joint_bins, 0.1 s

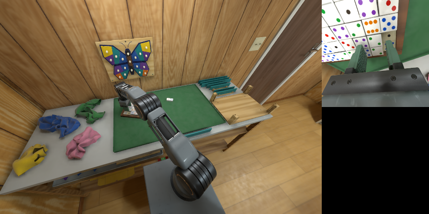R joints -23 62 51 0 67 136, 628 237 59, 0 0 -100, -92 39 0, 42. Torso joints 484. Base. Camera 15 145 689, 64 -19 -75, -28 -96 0

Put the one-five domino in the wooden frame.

133 123 134 128 127 124 113 128 128 128 128
